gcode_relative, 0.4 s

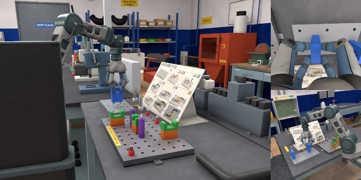R 443 -367 134, 1 0 -100, 75 -66 1, 38, tips 0 -29 155, 27 0 155, 0 28 155, -28 0 156. Base. Camera -790 -143 401, 94 -25 -22, -26 -96 -1

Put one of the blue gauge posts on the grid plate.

G91 G1 X-109.2 Y30.7 Z3.5 A0.0 B0.2 C-0.5 S22.5
